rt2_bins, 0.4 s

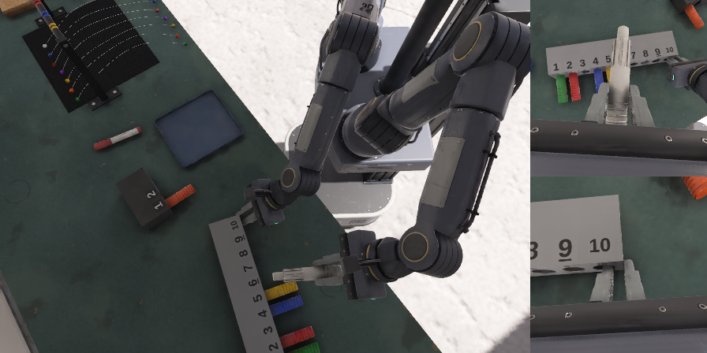R 405 378 27, 61 18 -77, 30 -96 1, 13. L 246 543 252, 60 4 -80, 5 -100 -1, 24. Camera 360 611 987, -2 -34 -94, -100 3 1

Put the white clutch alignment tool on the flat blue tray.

0 128 128 128 128 128 128 231 164 72 162 128 128 95 255
